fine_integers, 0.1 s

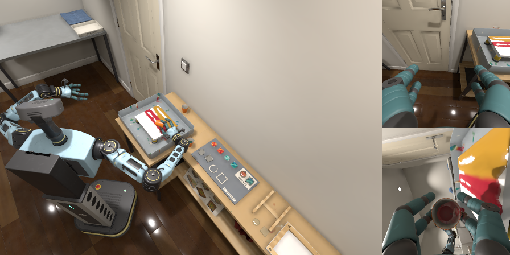R 372 -454 143, 72 69 -5, -15 8 -98, 38, tips 19 -27 131, 19 27 131, -19 27 131, -19 -27 131. L 508 137 197, 64 -57 -52, -67 -74 0, 100, tips 19 58 131, 19 -58 131, -19 -58 131, -19 58 131. Base. Camera -420 -643 1174, 61 0 -79, 11 -99 8
37173,-45405,14303,-14547,7734,-4950,3806,1857,-2708,13127,1857,2718,13130,-1857,2700,13098,-1857,-2730,13095,50822,13685,19730,23040,-8835,13038,9970,1857,5814,13080,1857,-5776,13111,-1857,-5778,13142,-1857,5798,13120,0,0,0

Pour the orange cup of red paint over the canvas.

38904,-46145,15045,-18276,7404,-6370,3824,1857,-2746,13126,1857,2681,13141,-1857,1261,12728,-1857,-1382,12791,50816,13719,19730,23034,-8832,13038,9996,1857,5818,13076,1857,-5811,13102,-1857,-5787,13135,-1857,5810,13112,0,5,4
